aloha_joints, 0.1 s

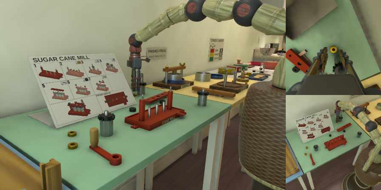R joints -1 67 7 43 0 63 -63, 856 16 57, 0 0 -100, 90 -44 0, 44. Torso joints 349. Base. Camera -101 991 355, 65 -72 -25, -73 -68 3
[-0.019, 1.165, 0.123, 0.757, -0.002, 1.092, -1.100, 0.33, 0.349, 0.000, 0.000, 0.000]

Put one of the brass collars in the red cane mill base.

[-0.020, 1.185, 0.124, 0.745, -0.002, 1.084, -1.099, 0.33, 0.349, 0.000, 0.000, 0.000]
